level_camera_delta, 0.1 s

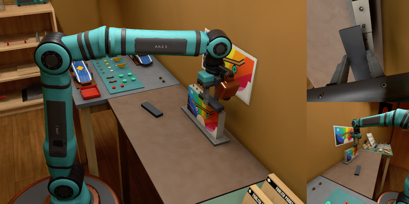R 216 633 1018, -1 100 -1, 91 1 42, 36. Camera 801, 0 53 85, 100 0 0

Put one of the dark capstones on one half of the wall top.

R517502517501504499490
